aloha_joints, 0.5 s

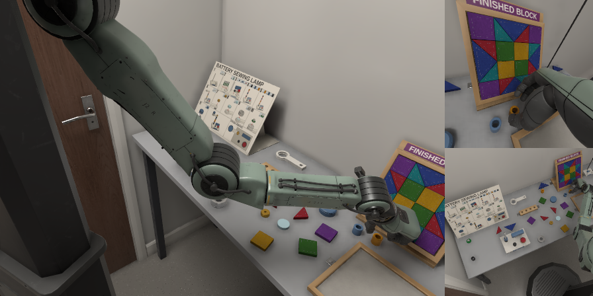R joints 66 29 60 20 -53 2, 454 -598 57, 33 14 -93, 38 -92 -1, 44, tips 19 24 149, 31 88 150, 8 88 150, -14 49 79. Torso joints 785. Base. Camera -281 -465 704, 74 39 -54, 47 -88 2
[1.151, 0.514, 1.051, 0.350, -0.916, 0.032, 0.38, 0.019, 0.024, 0.149, 0.031, 0.088, 0.150, 0.008, 0.088, 0.150, -0.014, 0.049, 0.079, 0.785, 0.000, 0.000, 0.000]

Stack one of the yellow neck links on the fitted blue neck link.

[1.148, 0.517, 0.965, 0.370, -0.832, -0.001, 0.29, 0.019, 0.030, 0.149, 0.031, 0.082, 0.150, 0.008, 0.083, 0.150, -0.014, 0.049, 0.079, 0.785, 0.000, 0.000, 0.000]
